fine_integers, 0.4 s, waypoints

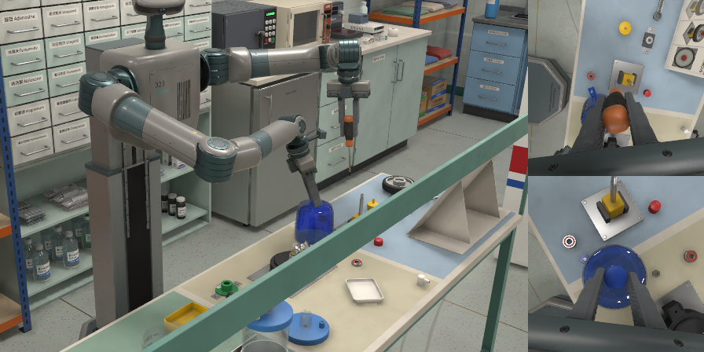R 539 209 134, 21 27 -94, 79 -61 0, 37. L 548 367 318, 10 2 -100, 93 35 10, 29. Base. Camera 1623 -1442 1020, -57 73 -38, 78 63 3
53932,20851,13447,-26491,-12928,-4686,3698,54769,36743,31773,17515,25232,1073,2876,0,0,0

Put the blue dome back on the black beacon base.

54009,20845,13635,-26490,-12908,-4834,2957,54751,36659,31840,17658,25145,1124,1908,16,12,-1
